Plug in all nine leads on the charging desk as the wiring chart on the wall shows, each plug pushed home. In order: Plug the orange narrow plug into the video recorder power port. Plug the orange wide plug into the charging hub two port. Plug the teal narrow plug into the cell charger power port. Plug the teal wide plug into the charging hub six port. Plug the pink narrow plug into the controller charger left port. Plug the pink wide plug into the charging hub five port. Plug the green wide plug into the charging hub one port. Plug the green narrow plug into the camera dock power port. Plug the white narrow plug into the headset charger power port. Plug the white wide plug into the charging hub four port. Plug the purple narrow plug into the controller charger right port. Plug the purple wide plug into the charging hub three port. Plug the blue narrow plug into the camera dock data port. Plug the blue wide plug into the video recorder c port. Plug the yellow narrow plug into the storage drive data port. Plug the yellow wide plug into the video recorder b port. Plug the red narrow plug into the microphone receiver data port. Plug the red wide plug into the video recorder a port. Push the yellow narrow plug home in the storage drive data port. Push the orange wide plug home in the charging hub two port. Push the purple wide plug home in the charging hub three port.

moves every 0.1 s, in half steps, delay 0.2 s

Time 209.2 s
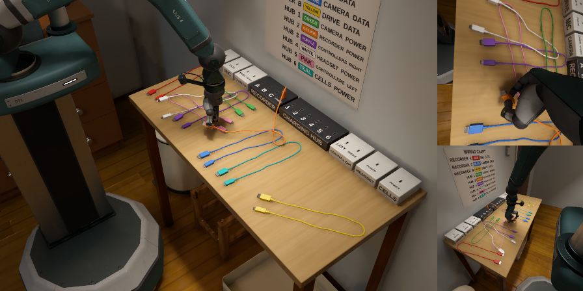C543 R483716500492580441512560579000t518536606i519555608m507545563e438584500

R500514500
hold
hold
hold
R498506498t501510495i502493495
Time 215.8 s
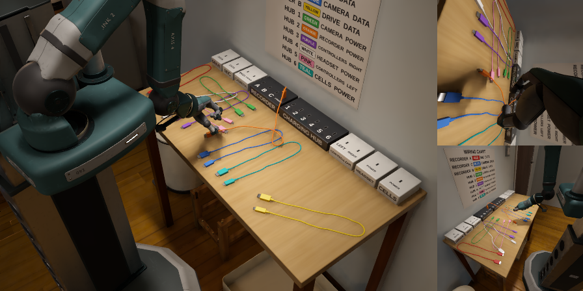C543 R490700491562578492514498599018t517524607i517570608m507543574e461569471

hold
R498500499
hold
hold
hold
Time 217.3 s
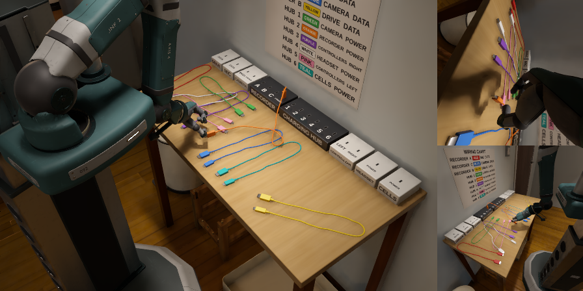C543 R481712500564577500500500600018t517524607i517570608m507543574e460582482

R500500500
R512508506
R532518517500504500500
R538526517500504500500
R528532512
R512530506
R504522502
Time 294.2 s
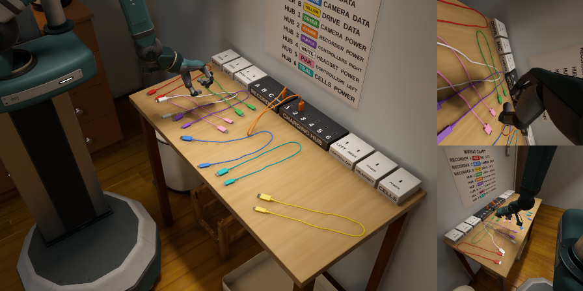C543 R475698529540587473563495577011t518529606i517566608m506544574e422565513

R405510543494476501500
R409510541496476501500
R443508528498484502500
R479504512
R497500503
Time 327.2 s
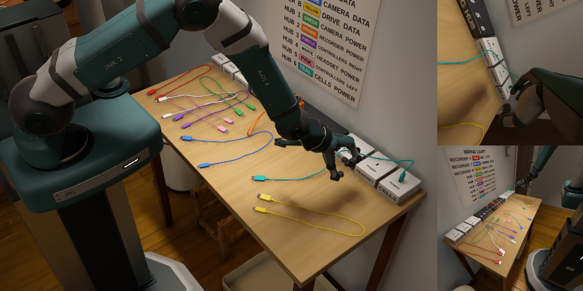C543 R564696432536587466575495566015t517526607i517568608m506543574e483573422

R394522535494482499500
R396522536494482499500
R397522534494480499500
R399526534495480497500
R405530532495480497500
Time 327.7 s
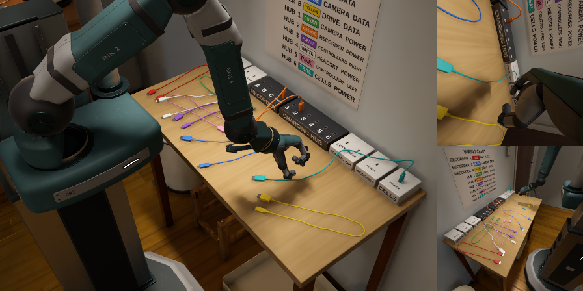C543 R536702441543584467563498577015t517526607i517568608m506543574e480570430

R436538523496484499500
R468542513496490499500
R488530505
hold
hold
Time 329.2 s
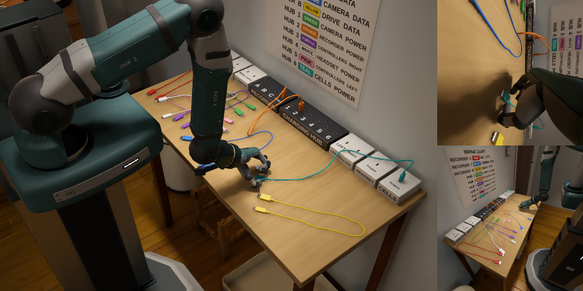C543 R521721452556578472546500589015t517526607i517568608m506543574e485590441

hold
hold
Rt501505500i501495500
hold
R498506500
Ri501495500
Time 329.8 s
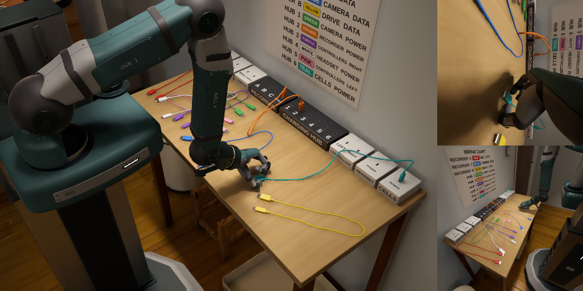C543 R521722452556578472546499589012t517528606i517567608m506543574e485590442

hold
Rt500497500i500495500
Rt500496500i500495500
hold
Ri500495500
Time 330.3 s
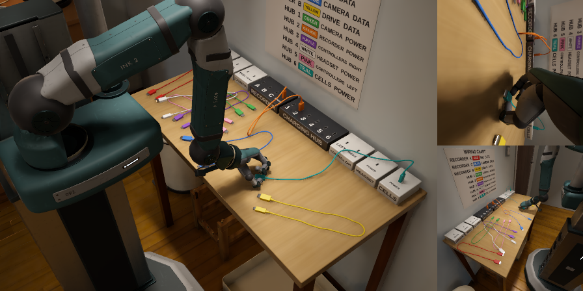C543 R521722452556578472546499589008t517530606i518563607m506543574e485590442

Ri500500501
Rt500503499i500498499m500500499
Rt501505499i501496499m500500497
Rt501506498i501495498
Rm500500497
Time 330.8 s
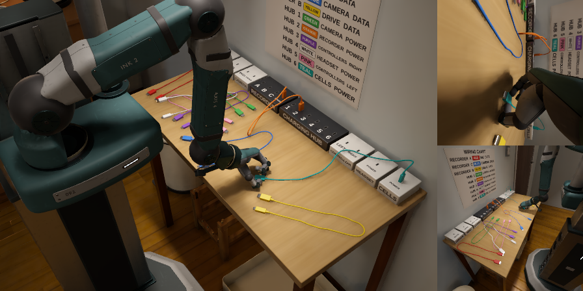C543 R521722452556578472546499589009t517528606i518561607m506543573e485590442

Rt501504499i501495498m500500497
Rt500503500m500500497
Rm500500497
Ri501494498m500500497
Rm500500497
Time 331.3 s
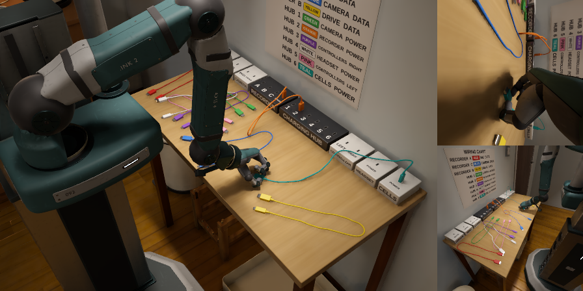C543 R521722452556578472546499589005t518532605i518561607m506543569e485590442

hold
R500506498502504507500m500500497
R501506496508514517500
R501506496513520524500
R501506496514524526500m500501499
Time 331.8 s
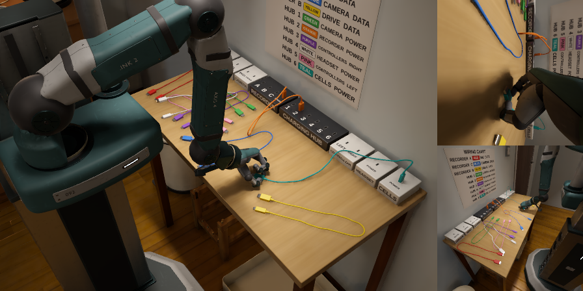C543 R521722452553580472548499588005t518533606i518561607m506544564e485588441

R501506496516526525500
R499506496517528523500
R499506496517528521500
R499506496518530519500
R499506496518530517500
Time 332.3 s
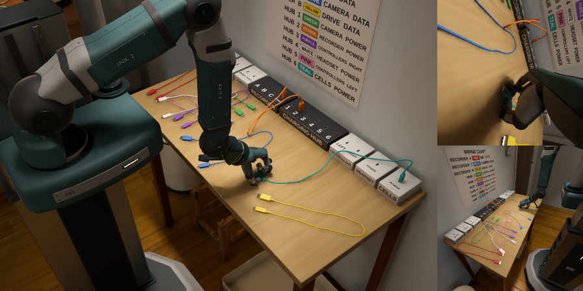C543 R520722452528593476567500574005t518532606i518561607m506544563e484584439

R499506496519530515500
R501506494519530515500
R501504494519532515500
R499504496519532513500
R499506496520532511500
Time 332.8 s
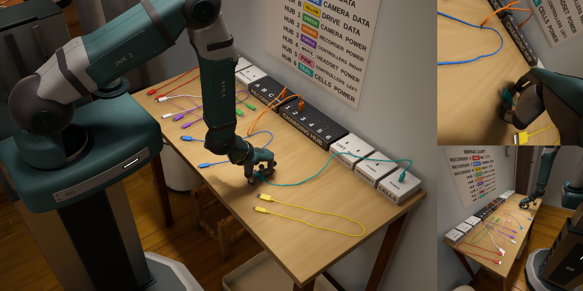C543 R519723452509599487585499553005t518532606i518560607m506544563e484582437

R499504496520532509500
R499504496521532507500
R499504496521532507500
R497504495521532505500
R497504495522532503500
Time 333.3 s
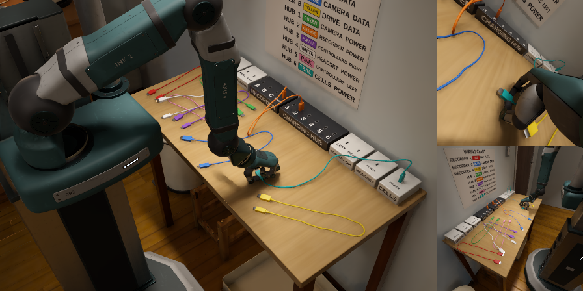C543 R519723453499600505596499527005t518532606i518560607m506544563e485583436

R499504498524532504500
R499504498524530502500
R497504497525530500500
R497506497525530500500
R497506497527528499500
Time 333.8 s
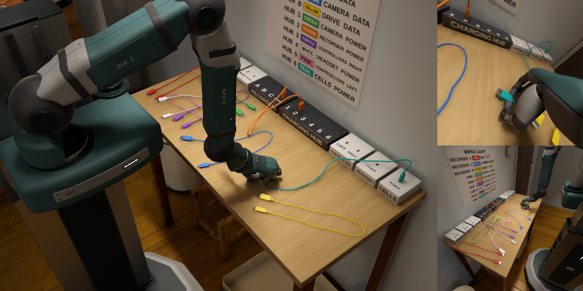C543 R519723453501596526600499499005t518533606i518560607m506544563e486586435

R497506497528528497500
R499506498528526495500
R496506499529526493500
R496506499529524491500
R496506499531522491500
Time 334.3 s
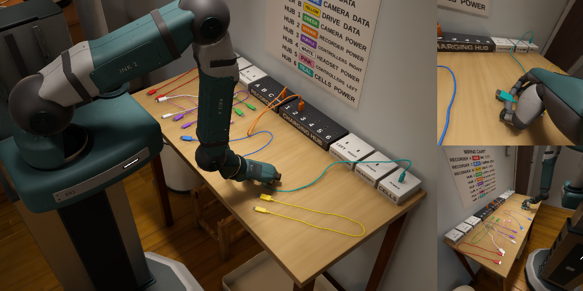C543 R519723454513587547597499474005t518533606i518560607m506544563e488592435

R499506498532522489500
R499506498532520487500
R498506500533518486500
R498506500526512488500t500504498i501493498
R498506500512506493500
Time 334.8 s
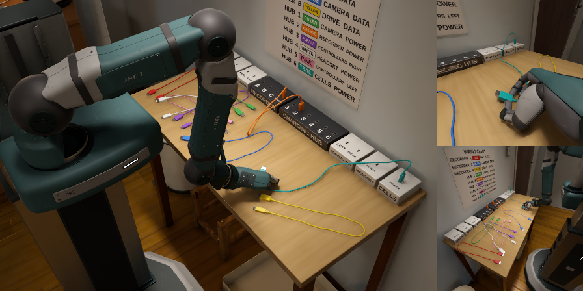C543 R520722454532569565590500456005t518533606i518560607m506545563e491603435

R498506500
hold
hold
R498506501490496508500t500504498m500500501
R498504501478490513500t500501500i500498499m500498503
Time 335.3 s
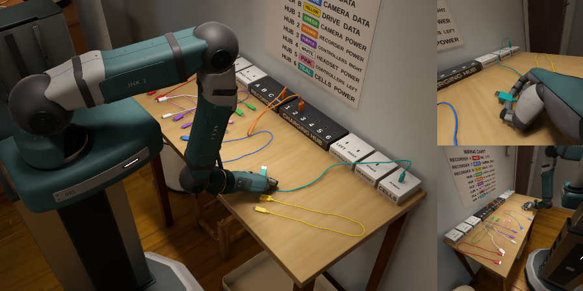C543 R520722454538562569588499453004t518533606i518560608m506544562e492606435

R498504501473486516500t500498501i500503500m500499507
R498504501472484513500t499497501i499504500m500498508
R498502501472482513500t499497501i499505501m500500506
R498502501474482512500t498497500m500501506
R501504504484486506500i499504501m500500502
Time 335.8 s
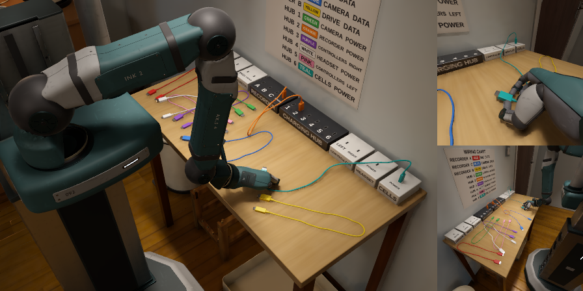C543 R519723454523578558593499463006t519531606i518562607m506542570e489595435

R504504509493492502500t497498500m500501502
Rm500501501
hold
Rt500502501i500498500m500500499
Rt501504500i501495499m500500497
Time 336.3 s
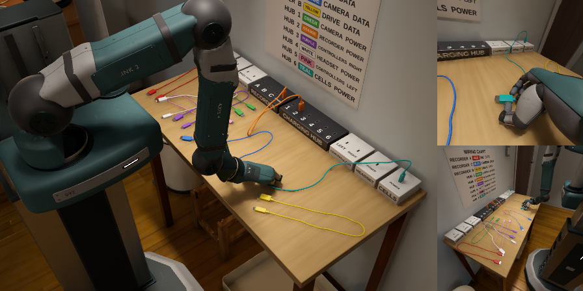C543 R519723455516585551596500471010t517530605i518565607m506543574e488592435

Rt501505499i501494498
Rm500500497
Rt500504499i500496499m500500497
Rm500500497
Rm500500497
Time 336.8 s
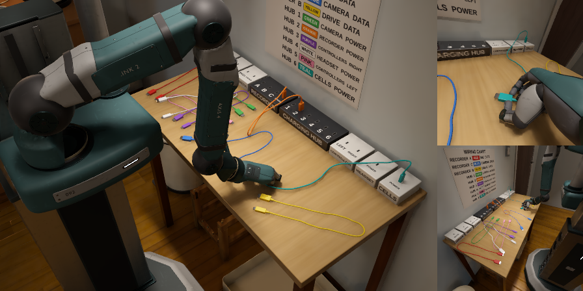C543 R519723455515585551596500471005t518532605i518562606m506543570e488592435

Rt500505499i501496499m500500497
R500504500502502500500m500500497
R500504500511508497500
R500504500522516493500i500495499m500501498
R498506500527520490500
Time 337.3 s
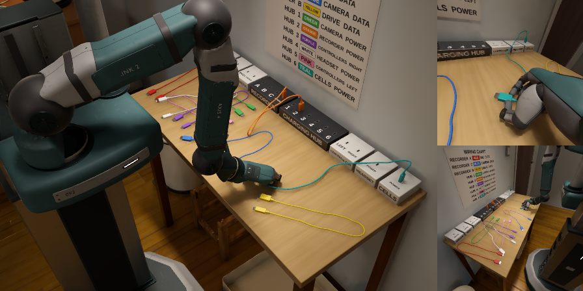C543 R520723455516584552595500470004t518533605i518561607m506543565e489593435

R498506500530518487500
R499506498530516487500m500501498
R499506498528514488500
R498506500518510492500
hold
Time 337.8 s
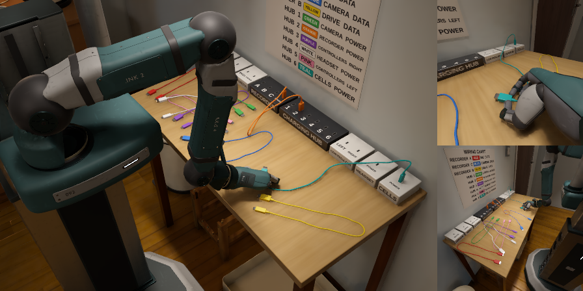C543 R520722456533566567590500456005t518533606i518561607m506545563e491604436

R498506500
hold
Rt500506498i501495498
R498502500t500503499i501498499m500500502
R498498501t500497500i500504500m500498507
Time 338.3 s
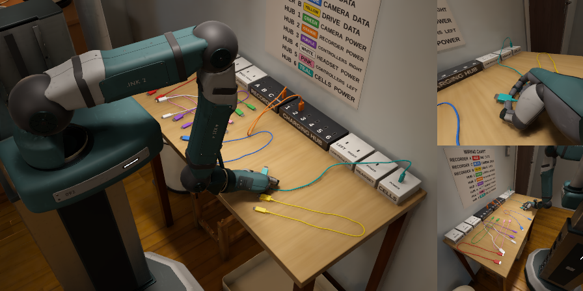C543 R520722456537562569589499453005t518533606i518561607m506545562e491606436

R498498501t499493500i499508500m500499507
R498498501t499493501m500499510
R500490500t499494501i499505500m500501508
R498476501m500501508
R488462505502498500500m500501504
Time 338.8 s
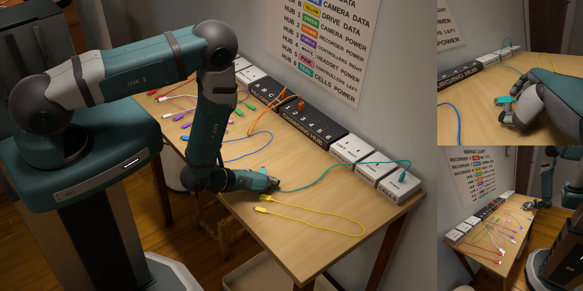C543 R520721456537562570588500453014t517526607i517568607m506543571e491604436

R479456509t500500499m500499500
R483468508i500499500m500500498
Rm500500498
Rm500500499
hold
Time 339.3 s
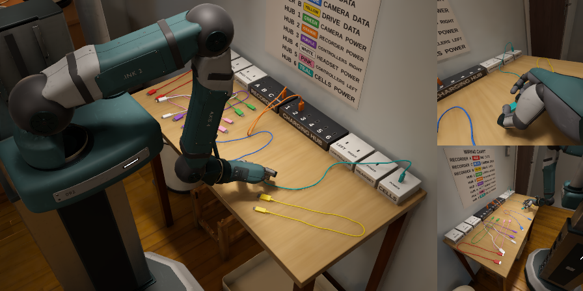C543 R517713457536561571589501454017t517525606i517569607m506544575e489597437

hold
hold
R508472492
R514450479500506500500
R510462468500508500500
R504486476500506500500
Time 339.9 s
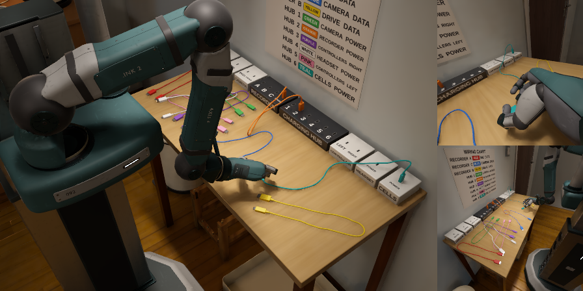C543 R519708455537561570588501453017t517525606i517569607m506544574e488591435

hold
R500500498
hold
hold
R502502478500506500500
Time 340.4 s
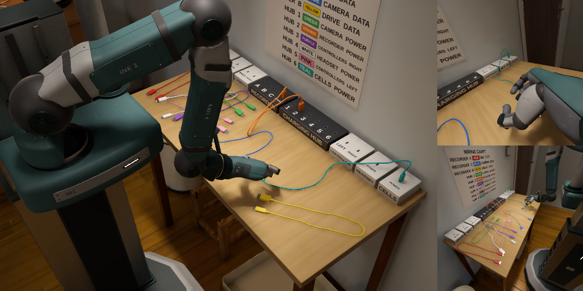C543 R519706452539561569587501450017t517525606i517569607m506544574e488589433

R503502457500510500500
R501500465500508498500
hold
hold
hold
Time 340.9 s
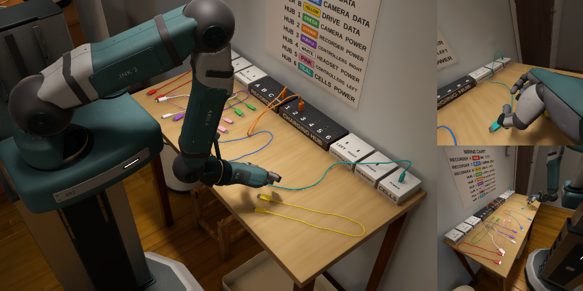C543 R520706446543561567584500446017t517525606i517569607m506544574e490590429

R498500508489492503500t500501500
R496500516476482506500t500502500i500498500m500500499
R493500519470478505500m500500499
R494500517470478505500t500503499i500497499
R494500517472478505500t500500501i500500501m500500501
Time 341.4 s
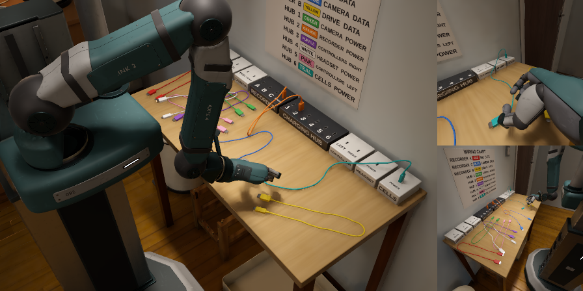C543 R519707448535571561589495455015t517526606i517568607m506544574e488586430

R493500519472476505500t500502499i500497499m500500499
R493502519472476505500t500500501i500500501m500500501
R496502516472476503500
R497504514472476503500m500500501
R497506514472474505500
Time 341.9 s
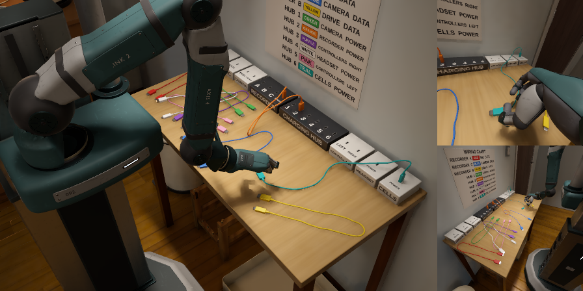C543 R517708452520586546597490477012t517528606i517566608m506543574e484579433

R497510512474474506500
R498512508474476504500
R499514506474474504500
R499516504474474506500
R500516502474474506500
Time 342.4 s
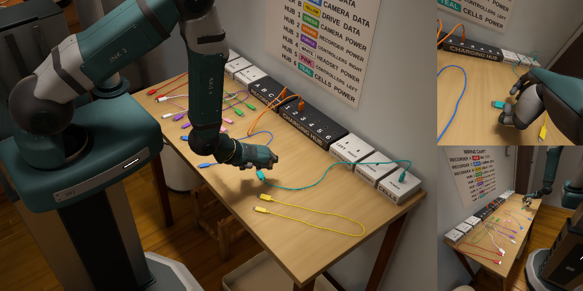C543 R516711453507596527600491503013t517527607i517567608m506543574e482576434

R500518502476474504500
R500520502476472504500
R502518500478474505500
R502510500487484503500
R500502500496494501500
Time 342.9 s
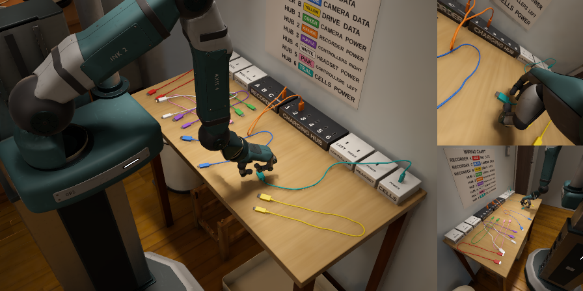C543 R515716453499600505596499529013t517527607i517567608m506543574e482576436

hold
hold
R514512503506508501500
R524524504510514502500
R520526503508512502500
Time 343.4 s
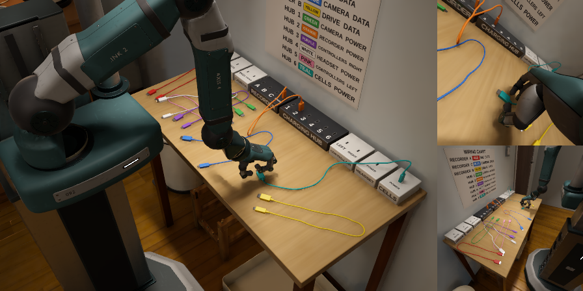C543 R516718453499600504596500529013t517527607i517567608m506543574e482577436

R508522502
R500516500
R500512500
hold
Ri500501500
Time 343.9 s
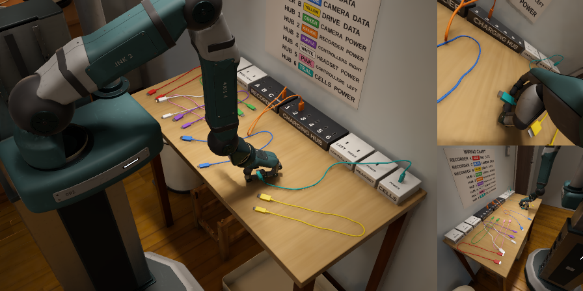C543 R519723454498600508597500524013t517527607i517566608m506543574e485583436

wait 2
Rt500505500i500496500
R500504500
Ri500495500
Ri501496500
Ri501496500
Rt501498500i500500501
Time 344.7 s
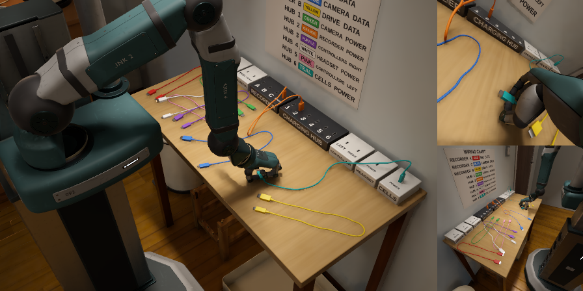C543 R519723454498600508597500524007t517531606i518563607m506543574e485583436

Rt501499500i500499500m500500499
Rt501502499i500498499m500500497
Rt500504498i500496498
Rm500500497
Rt500505499i501495499m500500497
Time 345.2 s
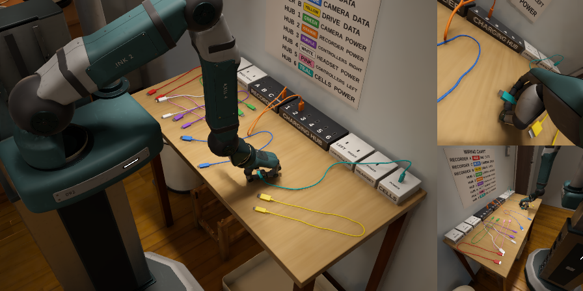C543 R519723454498600508597500524006t518532606i518561607m506543572e485583436

Rt500504499m500500497
Rm500500497
Rt500505498i501495498m500500497
hold
Rm500500497
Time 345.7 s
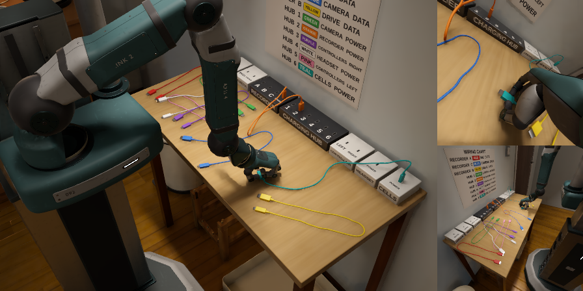C543 R519723454498600508597500524004t518533606i518560607m506543568e485583436

R498504500504506501500
R498504500514518503500
R499504498520528503500t500504498m500501498
R499504498522530503500
R499504498524530502500
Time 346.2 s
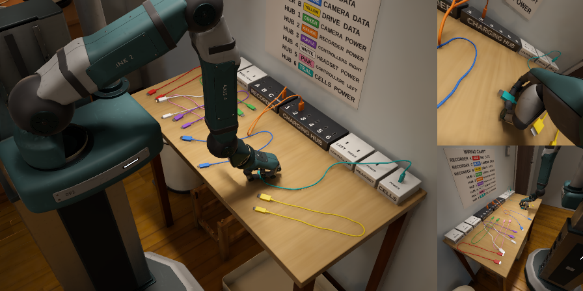C543 R519723454498599516599500513004t518533606i519561607m506544564e485584436

R496504499525530500500
R496504499525528500500
R496506499525528498500
R498506500528528497500
R498506500528526495500
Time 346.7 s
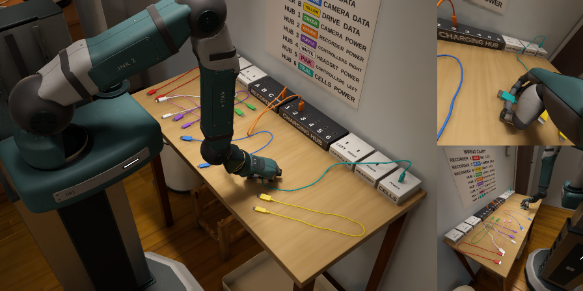C543 R519723455505593538599500487004t518533605i519561607m506545563e487587436

R498506500529524493500
R498506500529524491500
R498506500529522491500
R497506497530520489500
R497506497532520487500
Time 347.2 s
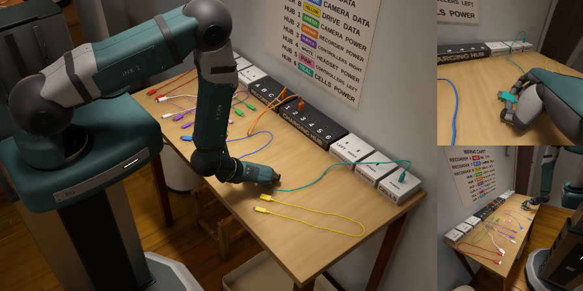C543 R519723456521579557594500465004t518533605i519561607m506545563e489595436

R498506500533518486500
R498506500526512488500
hold
R498506500504502499500
hold
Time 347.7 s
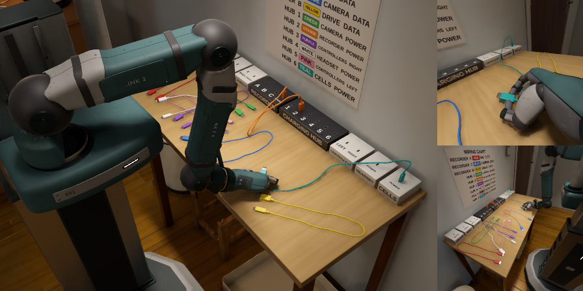C543 R520722456536562569589500454004t518533605i519561607m506544563e491605436

hold
R500500500500500500500
hold
hold
hold
Ri501493498m500501500
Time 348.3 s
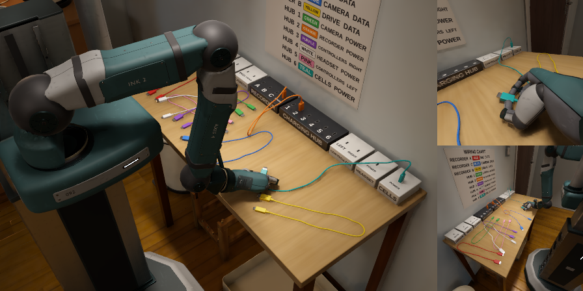C543 R520722456537562569589499454004t518533606i519561607m506544563e491606436

R498502501t500503499i500495498m500500501
R498506501502500500500t500501500i500498499m500500502
Rt500498501i499502500m500497507
Ri500503500m500499507
Rt500498500m500500507
